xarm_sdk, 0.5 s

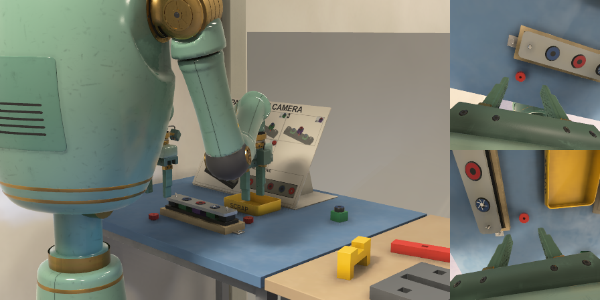R 415 -229 82, 1 -1 -100, 96 -27 1, 50. L 367 13 79, 0 0 -100, -36 -93 0, 62. Base. Camera -1105 -790 496, 91 38 -18, 38 -92 -1
right.set_servo_cartesian([414.9, -229.3, 82.0, 179.5, 0.5, 74.1])
right.set_gripper_position(388)
left.set_servo_cartesian([366.7, 13.1, 78.6, 179.9, 0.0, -21.1])
left.set_gripper_position(480)
base.move(0.0, 0.0, 0.0)

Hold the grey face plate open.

right.set_servo_cartesian([399.1, -266.0, 94.3, 179.9, 0.5, 66.1])
left.set_servo_cartesian([390.1, -78.0, 94.4, 179.9, 0.4, -43.9])
